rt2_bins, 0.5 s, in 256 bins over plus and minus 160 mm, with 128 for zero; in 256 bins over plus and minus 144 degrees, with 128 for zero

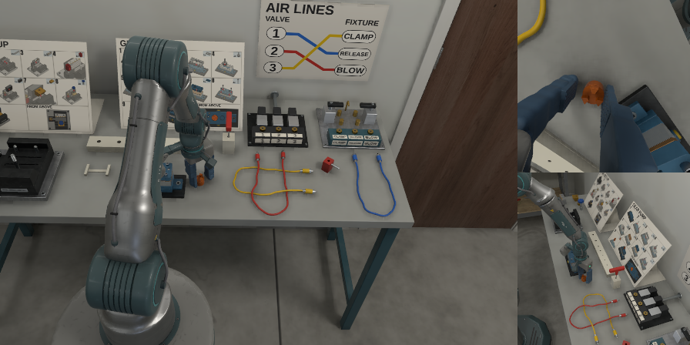R 531 71 865, 0 0 -100, -78 63 0, 40. Camera -329 -312 1928, 66 14 -73, 27 -96 6

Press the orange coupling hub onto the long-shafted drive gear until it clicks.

0 128 128 127 128 128 128 255
